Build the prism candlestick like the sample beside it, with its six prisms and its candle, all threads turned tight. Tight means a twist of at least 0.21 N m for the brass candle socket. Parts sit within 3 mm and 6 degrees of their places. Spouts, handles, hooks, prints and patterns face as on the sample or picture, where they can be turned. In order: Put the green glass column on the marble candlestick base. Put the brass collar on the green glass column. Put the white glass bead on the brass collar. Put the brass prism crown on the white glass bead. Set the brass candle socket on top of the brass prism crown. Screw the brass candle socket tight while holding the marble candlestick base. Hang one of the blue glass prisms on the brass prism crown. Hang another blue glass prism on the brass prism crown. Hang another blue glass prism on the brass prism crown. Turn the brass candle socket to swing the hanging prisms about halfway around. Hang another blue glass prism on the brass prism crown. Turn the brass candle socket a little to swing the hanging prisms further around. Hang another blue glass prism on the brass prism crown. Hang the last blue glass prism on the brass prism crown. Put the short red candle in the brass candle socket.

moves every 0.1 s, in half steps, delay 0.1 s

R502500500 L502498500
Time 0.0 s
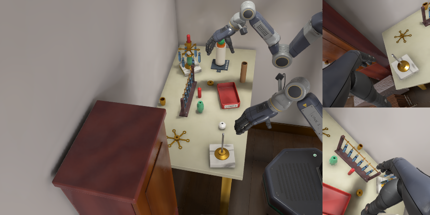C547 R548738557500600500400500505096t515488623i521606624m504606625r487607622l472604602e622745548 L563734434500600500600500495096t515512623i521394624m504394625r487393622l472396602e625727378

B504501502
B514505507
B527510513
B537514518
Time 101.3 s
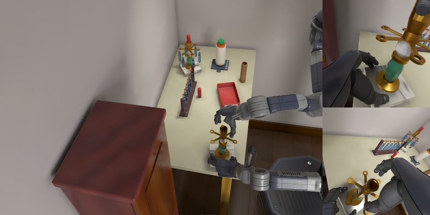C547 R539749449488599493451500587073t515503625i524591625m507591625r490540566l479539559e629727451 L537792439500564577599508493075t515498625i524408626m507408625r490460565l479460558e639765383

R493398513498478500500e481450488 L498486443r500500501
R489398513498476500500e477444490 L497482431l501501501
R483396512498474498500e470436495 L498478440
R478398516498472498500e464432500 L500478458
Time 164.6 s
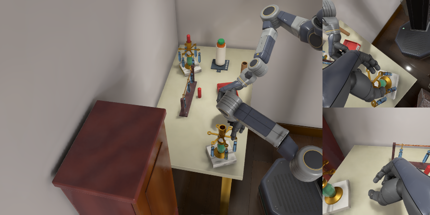C547 R544769493475576440408500538009t515530625i515564625m506544574r490540566l479539560e613712583 L551750437487598483445479419040t514481625i523426625m506426625r490460566l479461559e589708374

R473502526498534504500e498546484 L568550444
R474502524496536504500e492544479 L566554446
R474502524496536504500e488540477 L563556450
R474502524498534504500e484536474 L552548459
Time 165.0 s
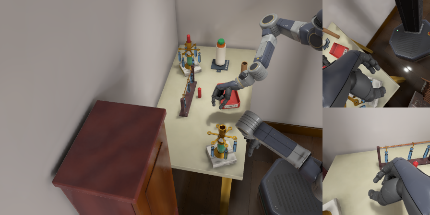C547 R538770499458573447422500562009t515530625i515564625m506544574r490540566l479539560e614722580 L565762424487598483445479419040t514481625i523426625m506426625r490460566l479461559e603717360

R473502526498536502500e483534472 L539536472
R474502524498536504500e481532470 L521518486
R474502524498536504500e479528470
R473502526498536504500e477526468
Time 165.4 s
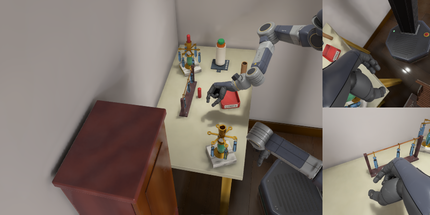C547 R531770505443571459441500581009t515530625i515564625m506544574r490540566l479539560e610730574 L572768419487598483445479419040t514481625i523426625m506426625r490460566l479461559e613722354

R473502526498534504500e475524465
R474502524500534504500
R474502524499536506500e480532458
R474502524499536506500e487538452
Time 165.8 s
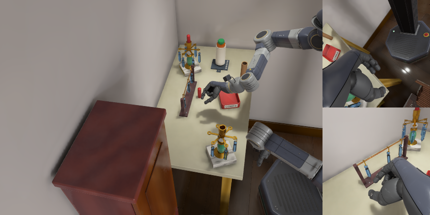C547 R524771511432569475465500594009t515530625i515564625m506544574r490540566l479539560e605735567 L572768419488598483445479419040t514481625i523426625m506426625r490460566l479461559e613722354

R474502524500536504500e483530452 L502500500
R472500521500536504500e479524450
R470502523499534506500e481524448
R466508523499534506500e484526442
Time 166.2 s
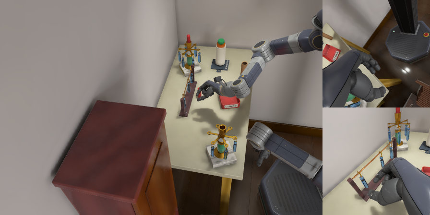C547 R517771517426567494492500600009t515530625i515564625m506544574r490540566l479539560e602742556 L572768419488598483445479419040t514481625i523426625m506426625r490460566l479461559e613722354

R459514524500532504500e478516442
R462520516500522502500e476500457
R469520511500510502500e480494474
R483512506e489496489
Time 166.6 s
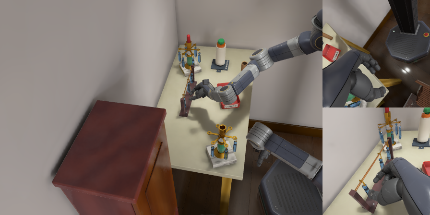C547 R508775521424565509512500599009t515530625i515564625m506544574r490540566l479539560e597745545 L572768419488598483445479419040t514481625i523426625m506426625r490460566l479461559e613722354

hold
R502498500
hold
hold
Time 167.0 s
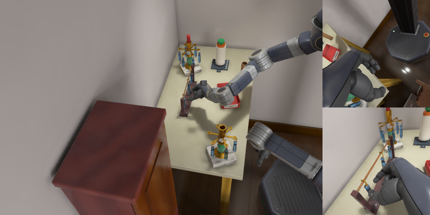C547 R506776522424565510513500599009t515530625i515564625m506544574r490540566l479539560e596745544 L572768419488598483445479419040t514481625i523426625m506426625r490460566l479461559e613722354

hold
hold
L502500502
hold
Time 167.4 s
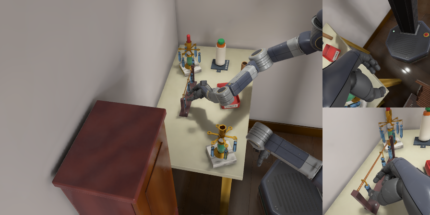C547 R506776522424565510513500599009t515530625i515564625m506544574r490540566l479539560e596745544 L572768419488598483445479419040t514481625i523426625m506426625r490460566l479461559e613722354

hold
hold
hold
R496504502
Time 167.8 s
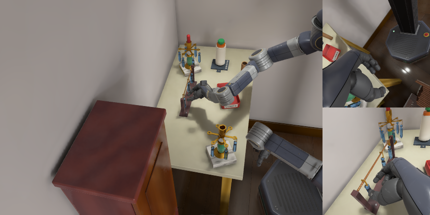C547 R506776522424565510513500599009t515530625i515564625m506544574r490540566l479539560e596745544 L572768419488598483445479419040t514481625i523426625m506426625r490460566l479461559e613722355

R490510503
R483514504
R481516504
R483516504
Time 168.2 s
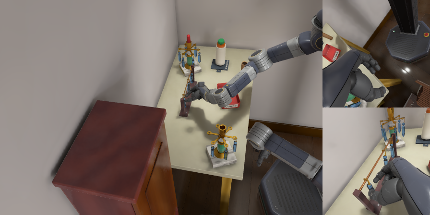C547 R503779522424565510513500599009t515530625i515564625m506544574r490540566l479539560e595745542 L572768419488598483445479419040t514481625i523426625m506426625r490460566l479461559e613722355

R486512503
R494506501
hold
hold
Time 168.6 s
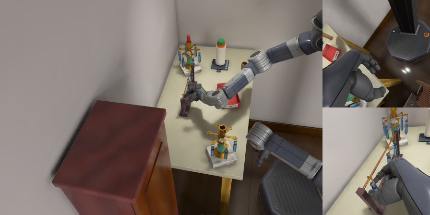C547 R500782523424565510513500599009t515530625i515564625m506544574r490540566l479539560e594744540 L572768419488598483445479419040t514481625i523426625m506426625r490460566l479461559e613722355

hold
R502498500
Rt500503500i500499500
Rt500506500i500496500
Rt500506500
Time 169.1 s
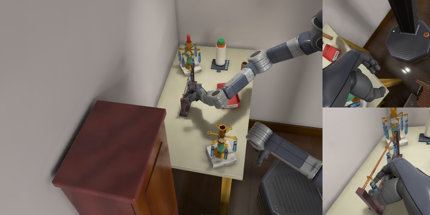C547 R500782523424565510513500599008t515531625i515564625m506544574r490540566l479539560e594744540 L572768419488598483445479419040t514481625i523426625m506426625r490460566l479461559e613722355

Rt500506500i500495500
Rt500506499i501495500
Rt500503499i501497499
Rt500504498i501496498m500499497r500500498l500500498
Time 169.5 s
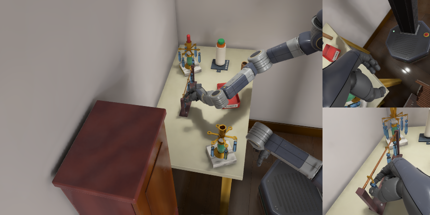C547 R500781523424565510513500599001t515536625i516560626m506544574r490540566l479539560e594744540 L572768419488598483445479419040t514481625i523426625m506426625r490460566l479461559e613722355

Rt500506498i501494498m500500497r500500497
Rm500500497r500500497l500500497
Ri500495499m500500497r500500497
hold
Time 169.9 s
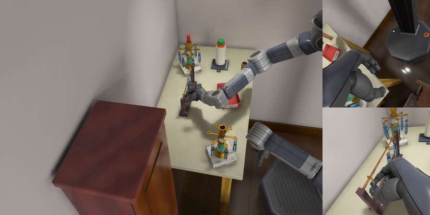C547 R500782523424565510513500599000t515537624i516559625m506544572r490540564l479539557e594744540 L572768419488598483445479419040t514481625i523426625m506426625r490460566l479461559e613722355

Rm500500498r500501498l500501498
R502494502
R502490502
R502486500
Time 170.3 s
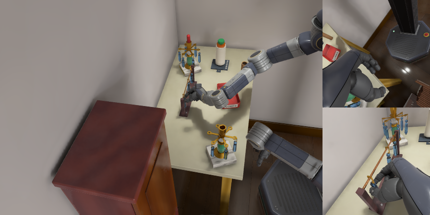C547 R501781523424565510513500599000t515537624i516559625m507544569r490541561l478540555e594744540 L572768419488598483445479419040t514481625i523426625m506426625r490460566l479461559e613722355

R502486500
R504488500
R508494499
R517496496
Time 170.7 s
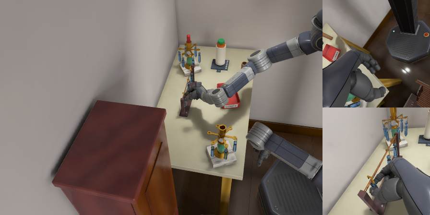C547 R501779523424565510513500599000t515537624i516559625m507544569r490541561l478540555e594744541 L572768419488598483445479419040t514481625i523426625m506426625r490460566l479461559e613722355

R527496493
R539494488
R550488481500496500500e528528505
R557486467502484500500e537532512
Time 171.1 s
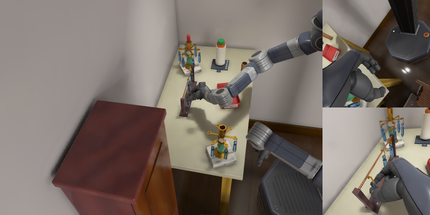C547 R506778521424565509513500599000t515537624i516559625m507544569r490541561l478540555e596746542 L572769419488598483445479419040t514481625i523426625m506426625r490460566l479461559e613722355

R563488450500472500500e542526522
R564488442500464502500t501507498i501494498m500500499e542520524
R560490442500462502500t501508498i501493498m500500498r500501499l500500499e538516524
R558492441500462500500t501507498i501494498e532512521
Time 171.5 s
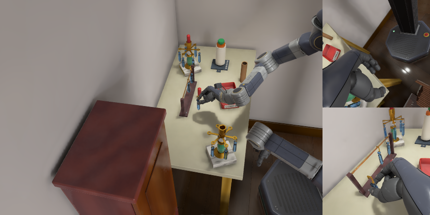C547 R519775510424564495493500600000t515537624i516559625m507544569r490541561l478540555e606752547 L572768419488598483445479419040t514481625i523426625m506426625r490460566l479461559e613722355

R556492439500462500500m500500498r500501498e528510519
R556492439500464500500t501505499i501495499r500500499e524506518
R556492439500462500500m500500501e520500520
R556492441500462500500r500500501l501500501e516496522
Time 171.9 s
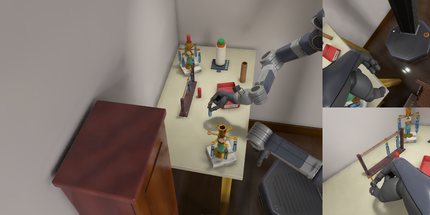C547 R532773496428564473465500594000t515537625i516559625m507544567r490542559l478540554e613755551 L572768419488598483445479419040t514481625i523426625m506426625r490460566l479461559e613722355

R556492441500462500500t501506498e510494519 L502500500
R556490441500462500500e504490519
R556490441500462500500e498488516
R550492437500464500500e491488509
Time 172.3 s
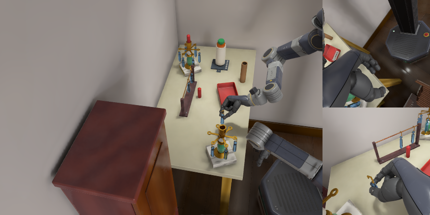C547 R543772483437564456442500582000t515537625i516559626m507544568r490542560l479540555e615753556 L572769419488598483445479419040t514481625i523426625m506426625r490460566l479461559e613722355

R543494434500464500500e484488500
R520496440500472500500e479494490
R493498451498486500500e476500476
R485500470
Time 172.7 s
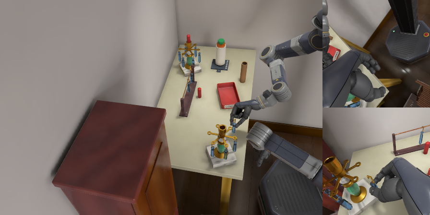C547 R554770468452565441422499563000t515537625i516559626m507544568r490542560l479540555e612752556 L572769419488598483445479419040t514481625i523426625m506426625r490460566l479461559e613722355

R495500489500498500500
hold
hold
hold
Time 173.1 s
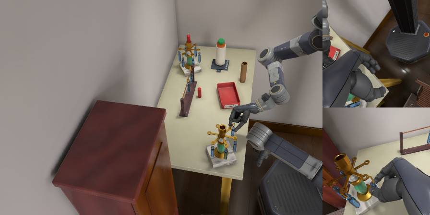C547 R552771463454564439420500560000t516537625i516559626m507544568r490542560l479540555e610752553 L572769419488598483445479419040t514481625i523426625m506426625r490460566l479461559e613722355

hold
R500500502
hold
R502498504
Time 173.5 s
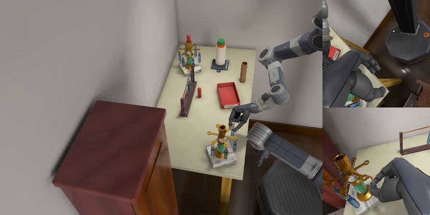C547 R552771463454564439420500560000t516537625i516559626m507544568r490542560l479540555e610752553 L572769419488598483445479419040t514481625i523426625m506426625r490460566l479461559e613722355

hold
hold
R497500494
R491498489
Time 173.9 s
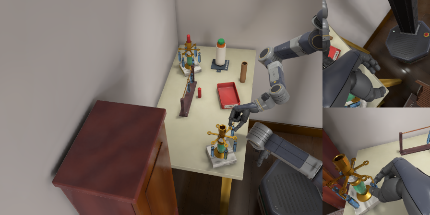C547 R551770463454564439420500560000t516537625i516559626m507544568r490542560l479540555e610752553 L572769419488598483445479419040t514481625i523426625m506426625r490460566l479461559e613722355

R489498489
R491500491
R495504493
R500506498
